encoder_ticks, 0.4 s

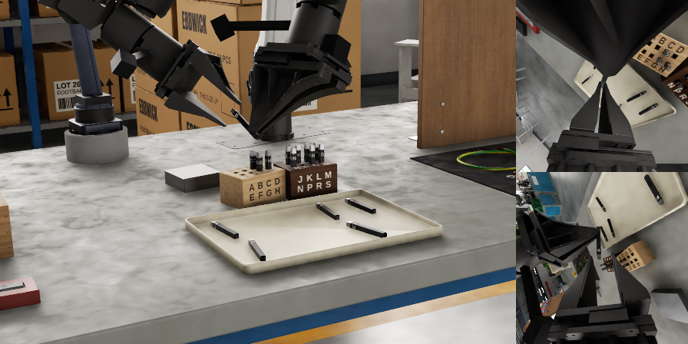R joints 55 3 125 -2 100 -96, 383 28 131, 61 55 -58, -27 -54 -80, 30. L joints 23 28 75 56 69 44, 433 43 119, 16 -45 -88, -26 84 -48, 5. Camera 1297 -476 330, -83 50 -26, 52 85 -3
2670,2081,3472,2024,3190,960,30,2313,2368,2905,2689,2837,2554,5

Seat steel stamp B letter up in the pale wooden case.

2657,2096,3466,2013,3182,951,30,2313,2368,2905,2689,2837,2554,0
